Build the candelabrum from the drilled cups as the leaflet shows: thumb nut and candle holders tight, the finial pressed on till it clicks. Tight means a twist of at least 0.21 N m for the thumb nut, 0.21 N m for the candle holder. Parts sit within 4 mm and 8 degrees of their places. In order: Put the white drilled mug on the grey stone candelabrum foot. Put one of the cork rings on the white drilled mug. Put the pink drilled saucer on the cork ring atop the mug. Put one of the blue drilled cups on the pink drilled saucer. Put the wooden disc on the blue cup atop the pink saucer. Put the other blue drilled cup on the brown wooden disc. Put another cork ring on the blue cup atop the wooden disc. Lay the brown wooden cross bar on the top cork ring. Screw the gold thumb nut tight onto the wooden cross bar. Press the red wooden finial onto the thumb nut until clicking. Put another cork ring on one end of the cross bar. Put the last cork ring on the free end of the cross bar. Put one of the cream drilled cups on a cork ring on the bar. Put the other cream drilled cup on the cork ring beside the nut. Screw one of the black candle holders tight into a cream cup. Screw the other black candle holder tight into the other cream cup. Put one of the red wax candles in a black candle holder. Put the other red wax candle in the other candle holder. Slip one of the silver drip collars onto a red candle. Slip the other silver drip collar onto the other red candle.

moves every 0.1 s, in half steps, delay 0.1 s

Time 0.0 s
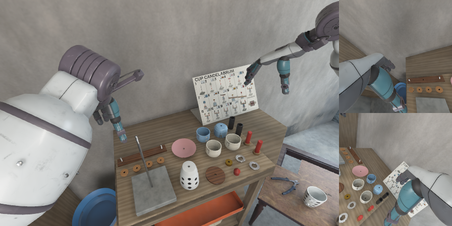C536 R591577391500600500431500573119t521486652i530630654m506630655e688597335 L444581346500600499568499427119t522514652i530370654m506370654e423571228

hold
R500498500 L500496500
R501490498e501490498 L500488500e502510510
R501480498e502478496 L501478498e502510513
R501468498e505466496 L501470498e506502514
R501460498e505456496 L501462498e509492514
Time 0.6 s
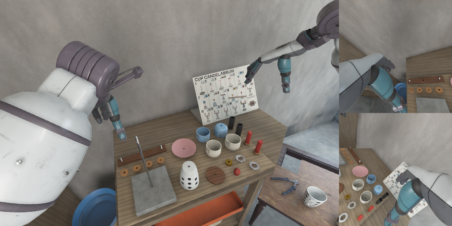C536 R591575391500600500431500573119t521486652i530630654m506630655e688594335 L444578346500600500568499427119t522514652i530370654m506370654e423572229

R501452498e506446494 L503452499e510484515
R500444500502500501500e506436492 L500444500e510474515
R500442500e507432490 L500442500e513470514
R500444500e507436490 L500444500e513468509
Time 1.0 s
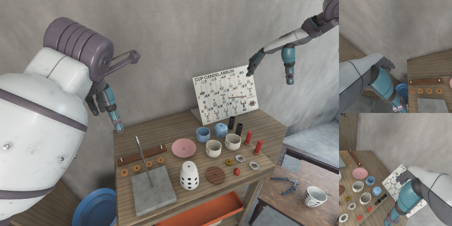C536 R592564391500600500431500573119t521486652i530630654m506630655e689579333 L444567345500600500568499427119t522514652i530370654m506370654e426567233

R500450500e506440492 L500448500502500501500e510468507
R500454500e506444492 L500452500e509468505
R500452500e506444492 L500454500e511466506
R500452500e506444494 L500452500e511462506
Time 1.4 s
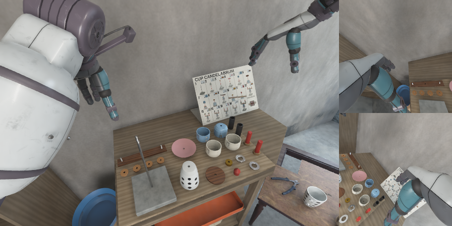C536 R592555391500600500431500573119t521486652i530630654m506630655e690570332 L444558345500600500568500427119t522514652i530370654m506370654e427562234

R500452500e506444492 L500452500e511462506
R500450500e506442492 L502450501e511462506
R500450500e507440490 L501450498e511460506
R500452500e507444490 L501452498e510462503
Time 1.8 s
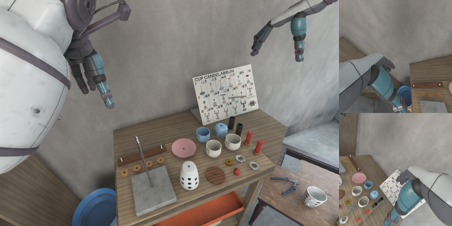C536 R592545391500600500431500573119t521486652i530630654m506630655e692558330 L445548345500600500568500427119t522514652i530370654m506370654e429554235

R501460498e506454492 L500460500e508466502
R500466500e506460492 L500466500e508470502
R500468500e506460492 L500466500e508472502
R502462501502500501500e507454490 L502462501e510470503
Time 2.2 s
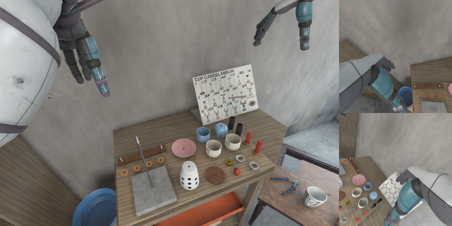C536 R592536390500600500431500573119t521486652i530630654m506630655e693547329 L445539345500600500568500427119t522514652i530370654m506370654e431547235

R501460498e510450490 L502460501e511466501
R501456498e511442488 L501456498501500503500e512462499
R501454498e510434485 L499452497e513458498
R501454498e510434485 L501454498e514460499
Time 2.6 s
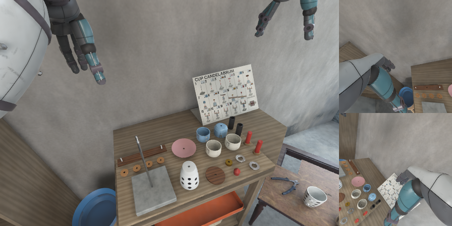C536 R592528390499600501431499573119t521486652i530630654m506630655e694536326 L445531345500600501568501427119t522514652i530370654m506370654e433541235

R500454500e511430483 L500454500e516460500
R500456500e512430482 L500456500e519460499
R502456501e514422478 L500456500e522460498
R500460500e515418476 L500460500e524462497
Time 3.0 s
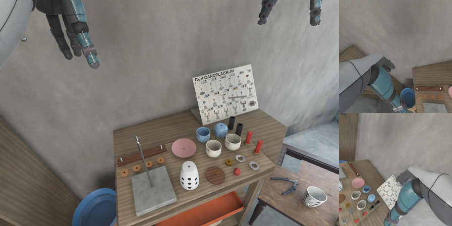C536 R592517390500600501431499573119t521486652i530630654m506630655e697517322 L445520345499600500568501427119t522514652i530370654m506370654e437530235

R499466502e515416476 L499468502500500500500e525464495
R497478501e511430479 L496484503498500499500e523478494
R496490503498500499500e505452487 L496496503e520494501
R497502505e500478496 L497508505498500499500e511512508
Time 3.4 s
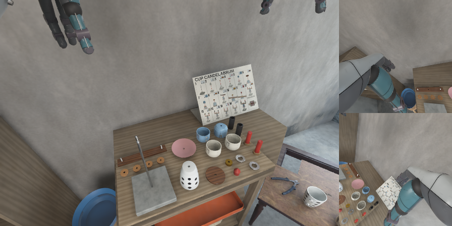C536 R592511390500600501431499573119t521486652i530630654m506630655e699504318 L445514345499600500568501427119t522514652i530370654m506370654e441525234

R496506507 L497508505
L498502504
hold
hold
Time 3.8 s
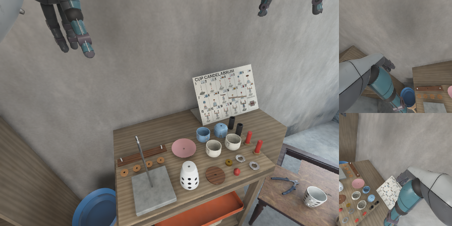C536 R591512392500600500431501573119t521486652i530630654m506630655e699501318 L444516346500600499568499427119t522514652i530370654m506370654e443527235

hold
R501498498 B500500491
B500500475
B500500459
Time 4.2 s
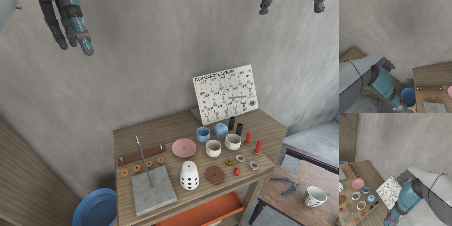C536 R592512391500600500432500573119t521486652i530630654m506630655e700501317 L445516346500600500568500427119t522514652i530370654m506370654e443527236

L508496502500500500500 B500500452
B500500457
B500500474
hold
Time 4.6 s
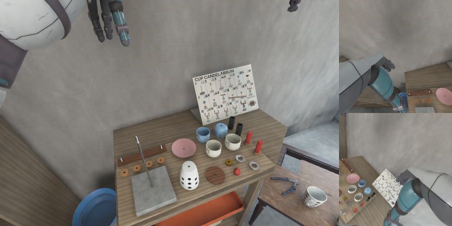C536 R619512388500600500442500582119t521486652i530630654m506630655e716501300 L467515363500600499558499418119t522514652i530370654m506370654e450527255

hold
hold
hold
hold
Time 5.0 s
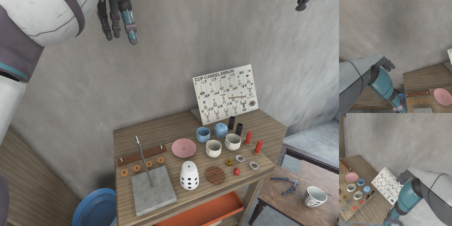C536 R618512388500600500442500582119t521486652i530630654m506630655e715501300 L466516364500600499558499418119t522514652i530370654m506370654e450527254

hold
hold
hold
hold
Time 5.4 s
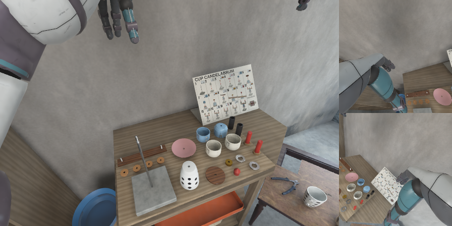C536 R619512388500600500442500582119t521486652i530630654m506630655e715501300 L468515364500600500557500418119t522514652i530370654m506370654e450527255

hold
R500500500 L500500500
Ri501500500
Ri502500500m501500500
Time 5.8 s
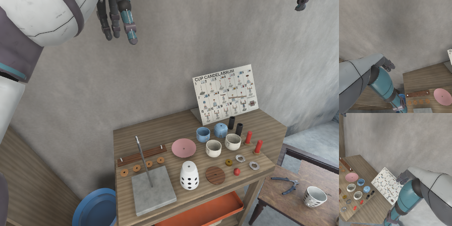C536 R618512388500600500442500582119t521486652i530630654m506630655e715501300 L466516364500600500557499418119t522514652i530370654m506370654e450527254

Ri503500500m502500500
Rm503500500
hold
hold
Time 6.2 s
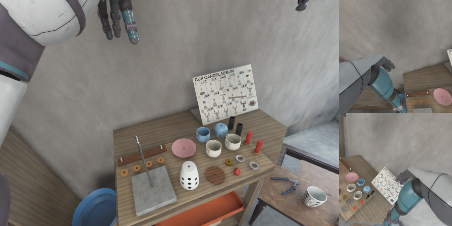C536 R619512388500600500442500582119t521486652i533629654m508630655e715501300 L467516364500600500557499418119t522514652i530370654m506370654e450527254

Ri501500500
hold
hold
Li499500500m500510500
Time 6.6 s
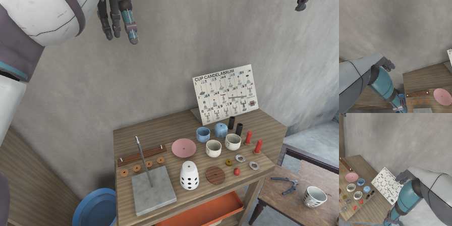C536 R619512388500600500442500582119t521486652i534629654m509630655e715501300 L467516364500600500557500418119t522514652i530370654m506370654e450527254

Li496500500m500536493
Li493500499m501564468
Li493500499m502560447
Lm503538448
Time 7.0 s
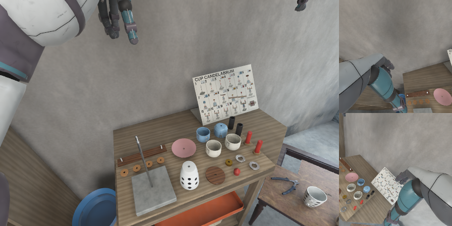C536 R619512388500600500442500582119t521486652i534629654m509630655e715501300 L467516364500600500557499418097t522514652i525371653m506422636e450527254

hold
hold
Lm500501496
hold
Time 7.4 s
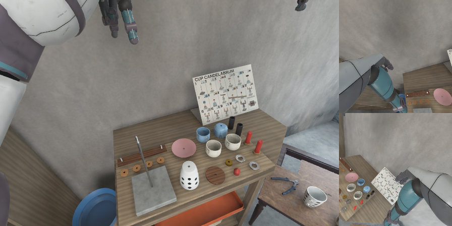C536 R619512388500600500442500582119t521486652i534629654m509630655e715501300 L467516364500600500557500418085t522514652i522371653m508446593e450527254

R500502500 Lm500500499
R501508503
R502520505499504502500
R502534510496506503500
R500548513496508503500
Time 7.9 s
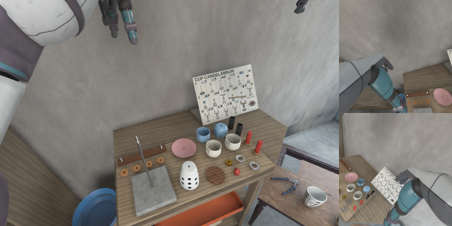C536 R619514389499600499444500583119t521486652i534629654m509630655e716503300 L467516363500600500557500418085t522514652i522371653m509446593e450527254

R497560514496508503500
R494574515496510503500
R492586516494512503500
R485598515493514505500
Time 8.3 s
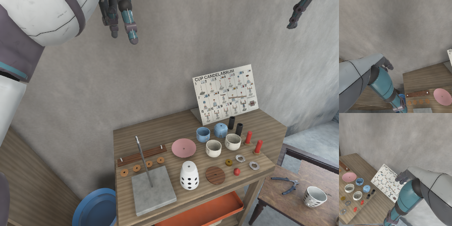C536 R618530392497600496450502587119t521486652i534629654m509630655e716514303 L467516364500600500557500418085t522514652i522371653m509446593e450527254

R480606512494514506500
R470614509494514506500
R461620504494512508500e489586517
R452624497494512508500e487592516
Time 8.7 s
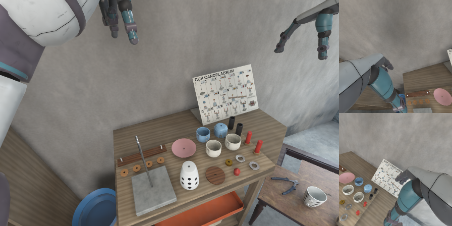C536 R613550394492599492458504591119t521486652i534629654m509630655e715526306 L467516364500600500557499418085t522514652i522371653m509446593e450527254

R439628490495512509500e478608520
R429624485495512509500
R420624476494510511500
R410614468495508513500
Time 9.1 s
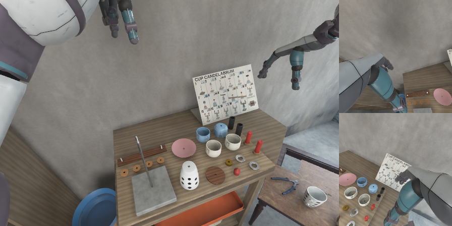C536 R598579391484598488466506594119t521486652i534629654m509630655e710551311 L467516364500600499557499418085t522514652i522371653m509446593e450527255

R402608459497506514500
R395600451497506514500e456594510
R390588443498504517500e452588509
R388576438498504517500e450586505
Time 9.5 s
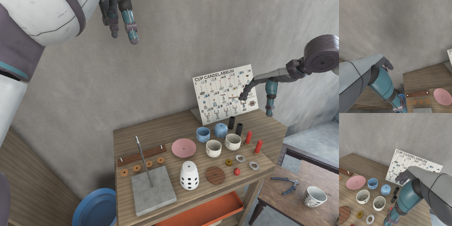C536 R580597384475596486470506595119t521486652i534629654m509630655e703566313 L467516364500600499557499418085t522514652i522371653m509446593e450527255

R386568433498502517500e446586503 L500500500
R388552429497502519500e444578502
R392544427497500519500e445572500
R396534427497500519500e446566499
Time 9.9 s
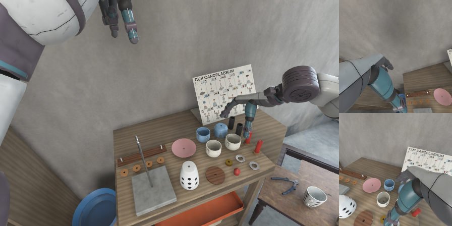C536 R554611368462591485471504596119t521486652i534629654m509630655e689587314 L467516364500600499557499418085t522514652i522371653m509446593e450527255

R403522430500498518500e447558497
R414514432498498517500e450552496
R425510437498498517500e457546495
R434506445497498514500e462538495
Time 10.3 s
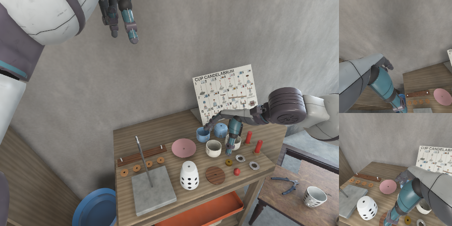C536 R535614355452586483469501595119t521486652i534629654m509630655e679598313 L467516364500600499557499418085t522514652i522371653m509446593e450527255

R444502452498498512500e466532496
R457498461499500511500e472522497
R470502471499500506500e481518497
R480498482500498504500e488510498
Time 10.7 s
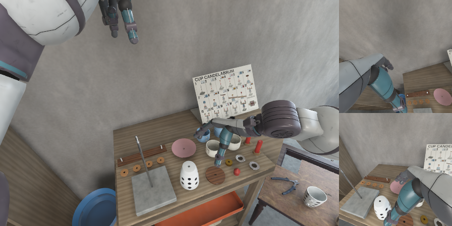C536 R525615347446583482469500595119t521486652i534629654m509630655e673603313 L467516364500600499557499418085t522514652i522371653m509446593e450527255

R490496493e494504499
R499500497499500502500
hold
hold
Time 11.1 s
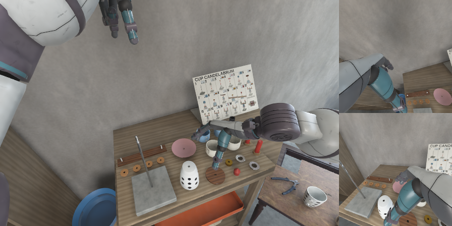C536 R524615345446582482468500595119t521486652i534629654m509630655e672604313 L467516364500600499557499418085t522514652i522371653m509446593e450527254

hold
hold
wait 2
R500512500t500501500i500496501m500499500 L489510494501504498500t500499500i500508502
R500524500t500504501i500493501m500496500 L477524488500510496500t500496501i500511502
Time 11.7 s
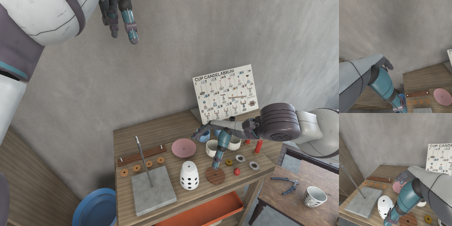C536 R524615346445582482468500595119t521487652i534629654m509630655e672604312 L466516363500600500557500418084t522514652i522372653m509446593e449528254

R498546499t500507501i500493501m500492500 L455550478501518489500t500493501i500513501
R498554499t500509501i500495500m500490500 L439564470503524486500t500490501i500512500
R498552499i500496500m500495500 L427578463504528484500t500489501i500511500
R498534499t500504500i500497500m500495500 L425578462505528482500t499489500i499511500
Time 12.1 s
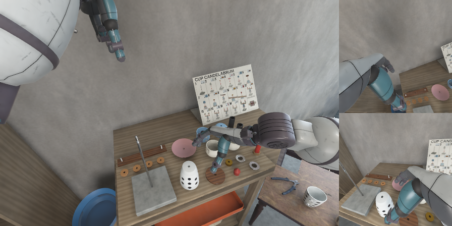C536 R524625346445582482468500595104t522496653i534620655m509621654e673607309 L456528358508600500543497410065t522503653i522389654m509446593e441540244

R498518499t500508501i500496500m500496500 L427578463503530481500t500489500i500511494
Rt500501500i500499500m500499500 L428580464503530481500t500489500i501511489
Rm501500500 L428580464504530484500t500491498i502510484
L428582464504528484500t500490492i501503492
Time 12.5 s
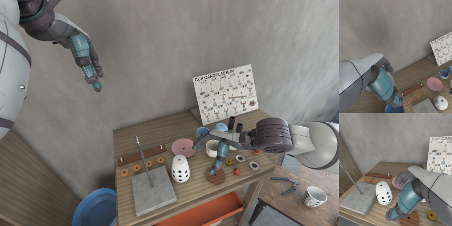C536 R524627346445582482468500595097t522500654i534617655m509618654e673608308 L444542352519598500525495403047t522491653i522403646m509446593e436551235

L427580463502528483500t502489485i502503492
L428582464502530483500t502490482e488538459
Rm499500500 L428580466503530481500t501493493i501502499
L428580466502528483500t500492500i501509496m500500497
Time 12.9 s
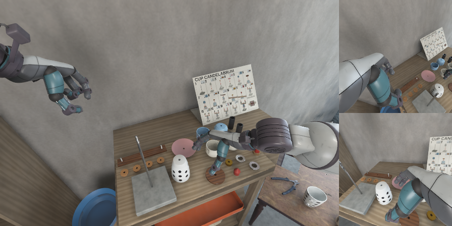C536 R524627346445582482468500595100t522498653i534618655m510619654e673608308 L428560343531595497501496400030t524477636i525407636m509446593e432563224

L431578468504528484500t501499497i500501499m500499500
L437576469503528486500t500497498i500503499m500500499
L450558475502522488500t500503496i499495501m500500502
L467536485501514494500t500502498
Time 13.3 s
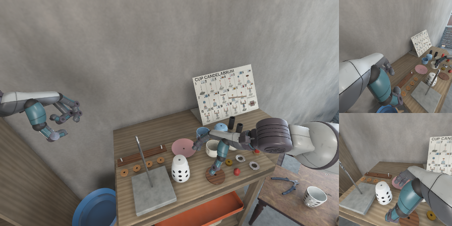C536 R524627346445582482468500595100t522498653i534618655m509619654e673608308 L416574337540591493484499401025t524474635i525411635m509445592e433566223

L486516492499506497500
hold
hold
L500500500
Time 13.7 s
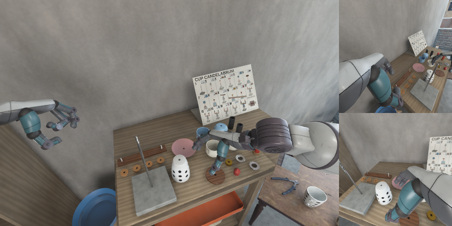C536 R524627346445582482468500595100t522498653i534618655m509619654e673608308 L413577336542590491480500402029t524476634i524408635m509446593e433565224

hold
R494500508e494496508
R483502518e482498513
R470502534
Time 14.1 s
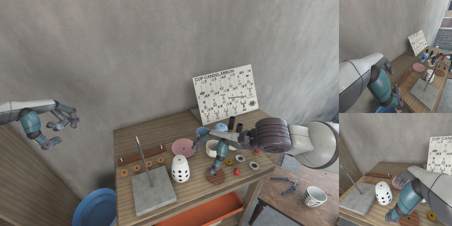C536 R523627347445582482468500595100t522498653i534618655m509619654e673608308 L413577336542590491480499402029t524476634i524408635m509446593e433565224

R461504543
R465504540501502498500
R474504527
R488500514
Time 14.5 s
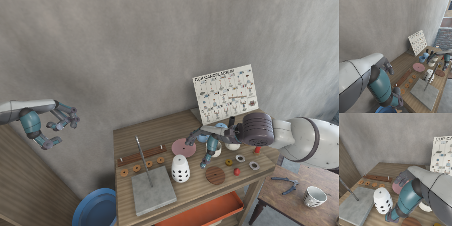C536 R516628354446582482469500595100t522498653i534618655m509619654e665609312 L413577336542591491480499402029t524476634i524408635m509446593e433565224

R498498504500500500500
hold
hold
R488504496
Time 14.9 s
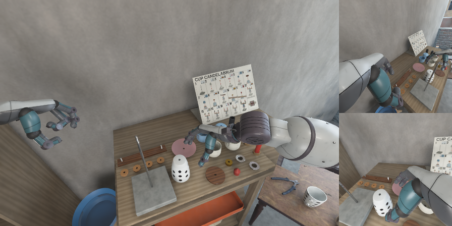C536 R516628355446582482469500595100t522498653i534618655m509619654e663610312 L413577336541591491480499402029t524476634i524408635m509446593e433565224

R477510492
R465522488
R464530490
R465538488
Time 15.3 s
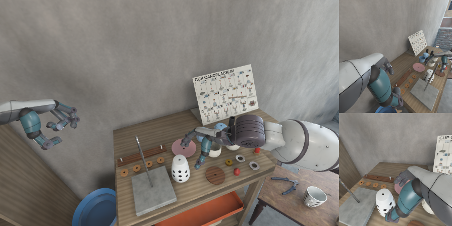C536 R511631354446582482469500595100t522498653i534618655m509619654e659612312 L413577336541591491480499402029t524476634i524408635m509446593e433565224

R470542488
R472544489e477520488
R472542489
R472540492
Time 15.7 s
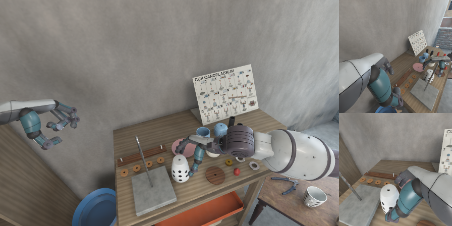C536 R504640352446582482469500595100t522498653i534618655m509619654e652618309 L413577336541591491480499402029t524476634i524408635m509446593e433565224

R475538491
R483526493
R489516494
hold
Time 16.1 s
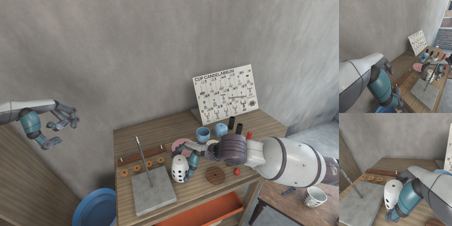C536 R500646350446582482469500595100t522498653i534618655m509619654e649621307 L413577336542591491480499402029t524476634i524408635m509446593e433565224

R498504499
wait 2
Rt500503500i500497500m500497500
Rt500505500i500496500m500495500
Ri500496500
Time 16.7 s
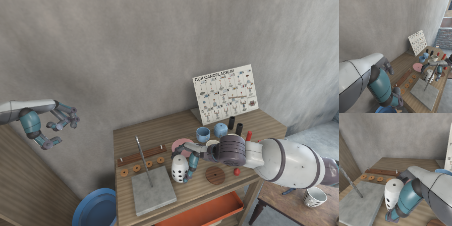C536 R500646350446582482469500595097t522500653i534616655m509617654e648621306 L413577336542591491480499402029t524476634i524408635m509446593e433565224

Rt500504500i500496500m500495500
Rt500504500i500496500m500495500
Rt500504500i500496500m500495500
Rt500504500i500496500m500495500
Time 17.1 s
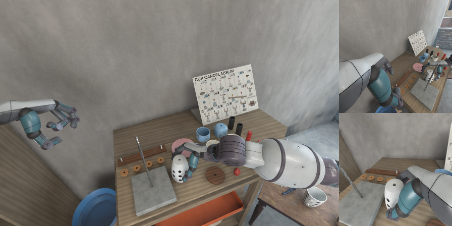C536 R500646350446582482469500595084t522506653i534611655m509610654e648621306 L413577336542591491480499402029t524476634i524408635m509446593e433565224

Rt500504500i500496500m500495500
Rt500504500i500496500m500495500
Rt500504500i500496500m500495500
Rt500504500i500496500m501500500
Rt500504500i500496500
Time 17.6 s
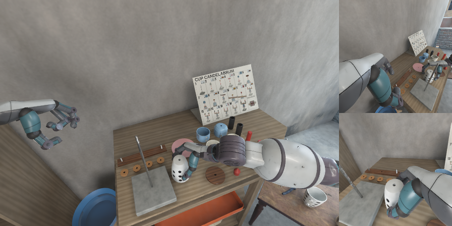C536 R500646350446582482469500595073t522511653i534605655m509605655e648621306 L413577336542591491480499402029t524476634i524408635m509446593e433565224

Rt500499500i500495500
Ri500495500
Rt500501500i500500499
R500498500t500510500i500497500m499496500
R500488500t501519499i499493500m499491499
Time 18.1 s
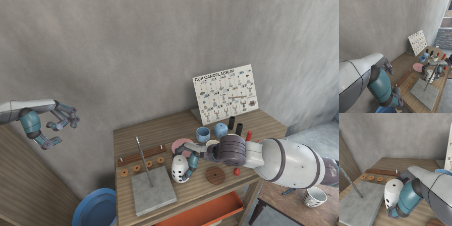C536 R500646350446582482469500595072t522511653i534602654m509605655e648621306 L413577336542591491480499402029t524476634i524408635m509446593e433565224

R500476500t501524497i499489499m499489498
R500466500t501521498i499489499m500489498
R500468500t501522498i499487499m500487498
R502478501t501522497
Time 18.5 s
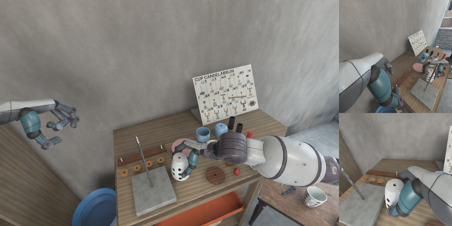C536 R500642350446582482469500595068t521514653i533601655m509604654e648620307 L413577336542591491480499402029t524476634i524408635m509446593e433565224

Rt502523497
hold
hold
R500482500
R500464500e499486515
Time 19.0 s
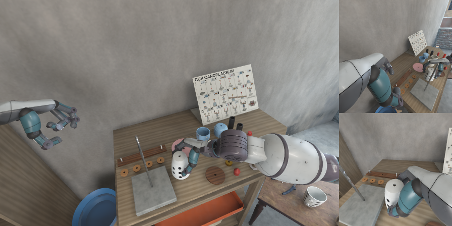C536 R500640350446582482469500595067t521514653i533600655m509604654e648620308 L413577336542591491480499402029t524476634i524408635m509446593e433565224

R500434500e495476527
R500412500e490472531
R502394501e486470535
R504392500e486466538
